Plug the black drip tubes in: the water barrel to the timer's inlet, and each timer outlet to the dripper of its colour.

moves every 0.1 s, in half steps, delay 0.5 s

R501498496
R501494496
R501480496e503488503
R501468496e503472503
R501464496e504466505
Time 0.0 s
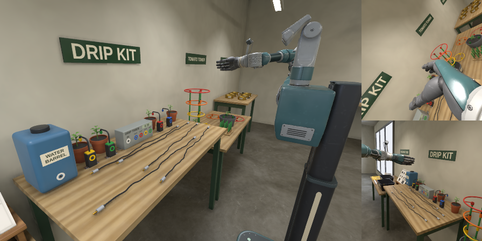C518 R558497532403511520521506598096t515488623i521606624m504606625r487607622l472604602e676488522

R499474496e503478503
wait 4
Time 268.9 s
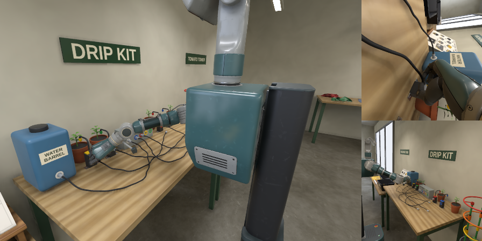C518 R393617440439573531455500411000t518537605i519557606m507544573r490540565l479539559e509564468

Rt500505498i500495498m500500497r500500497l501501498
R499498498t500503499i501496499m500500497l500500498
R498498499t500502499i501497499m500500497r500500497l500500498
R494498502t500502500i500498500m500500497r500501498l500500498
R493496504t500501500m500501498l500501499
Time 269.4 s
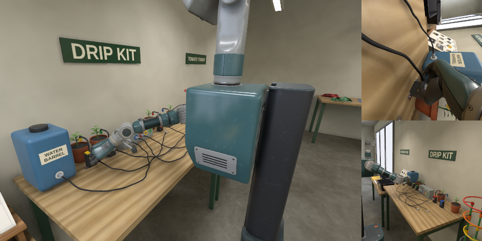C518 R393618440439573531455500411000t518538605i519556606m507544570r490540562l479540556e509564468

R491496505i500499500m500501500r499502500
R488494508t499500500m500500502r499501501l500500501
R488494508i500499500m500499503r500500502l500499502
R489494505i500499500m500499503r500499503l500499503
R489494505t498500501m500500503
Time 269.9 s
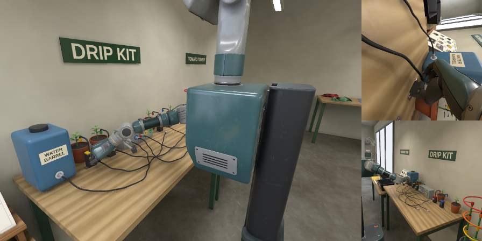C518 R393617440439573530455500411000t518538605i519556607m507544565r491541558l479540553e508564468

Rm500500503r500500502l501500502
Rr500500502
hold
R491494507m500500501l500500501
R488494508495502504500r500500501
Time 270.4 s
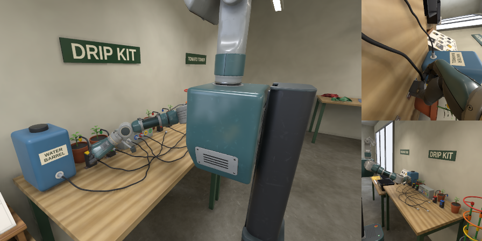C518 R392617440440574530455500411000t520537605i519557607m507543569r490541561l478540556e507564468

R484492511493502504500
R481492514504500501500m500500501e485488498
R479492514513500496500
R481492514506502498500t498501501i500498501m499500500r500500499
R485492513490502507500i500498501m500500498r500500498l500500499
R483492513479502512500t497503500i500497500m500500497r500500497l500500498
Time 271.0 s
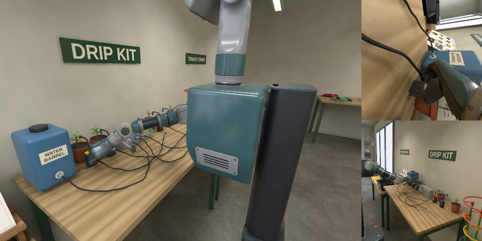C518 R392617440439574528455497411000t520537604i519557606m507543571r490541564l479540557e507565467

R481492514479502512500m500500497r500500497
R479490514497502505500t498502500i500498500m500500497r500501498l501501498
R479488514517502495500t497502501m500501498
R479488514528502490500r500501499e465450501
R480488516526502491500t497504500i500496501m500501498r500501498l500500498
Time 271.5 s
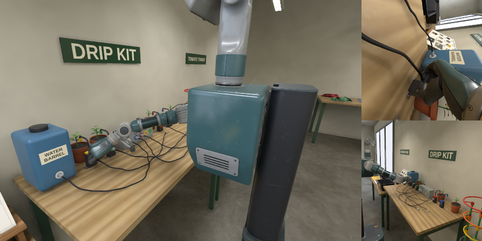C518 R391617441438574526456494411000t521537605i519556606m506543570r490541562l478540556e507565467

R480490516506502500500t497505499i500496500m500500497r500501497
R480490516486502508500i500495500m500500497l500500498
R480490518484504511500i500496500r499501498l500501498
Rm500501499
hold
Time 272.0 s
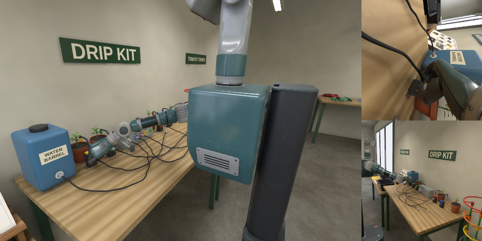C518 R390617441441574533456505410000t521537605i519556605m506544567r490542559l479541554e504560467

R480490516501502502500
hold
hold
R492494508i500497501m500500499r500500499
R502496499t497501500i500500501m500499502r500499501l500499501
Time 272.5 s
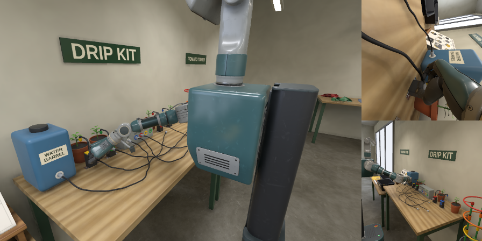C518 R390617441439574528455497411000t521537605i519556605m506545563r490543556l478542551e505563467

R505488496t497495502i499505502m500500506r500498506l501498503
R507476496502502499500t497492502i498509502m500497509r500499506l501498507
R513456496t497491502i498509501m500499508r500499504
R518446497504500499500t499495500i499507501m500499504r500500502e514466521
R518454497i500502500m500501502r500500502l500500502
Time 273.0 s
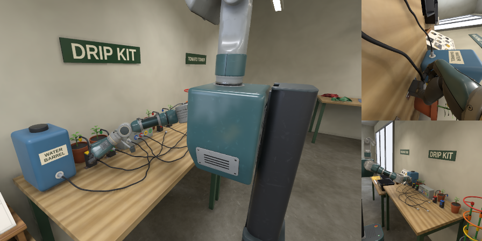C518 R391617441438573528455497411000t521537605i519556606m506545563r490543556l478541551e506563468

R513466496503500497500t500500499r500500502
R508482498r500500502
R503488497m500500501
Rr500499501
Rr500499501
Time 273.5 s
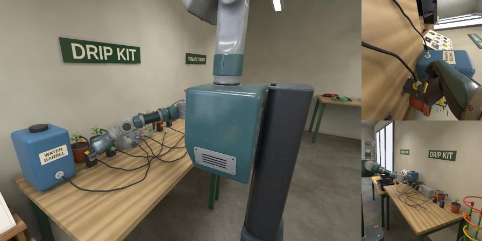C518 R394608441439573530455499411011t518528607i517566608m506543573r490541563l479539558e509557472

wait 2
R515496487502508499500t500502499i500498499
R532490481502518501500t500506498i501494498m500500498r500500498l501500499
R545486481502530501500t500502499i500498499m500500499r501500500l501500500
R546484495501536502500t500499501i500501501m500500501r500500501
R542482517501540502500m500500501l500500501
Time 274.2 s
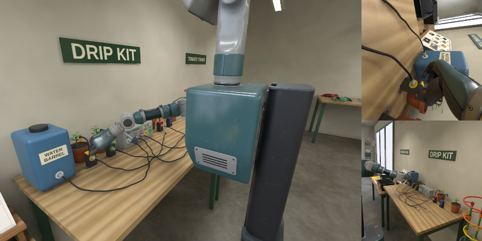C518 R395605441440573531455500411011t518528606i518566608m506543574r490540566l478539559e510555473

R539484535502540501500
R535486550502540501500
R533488557502538501500
R532486562502538501500
R534488561504540501500
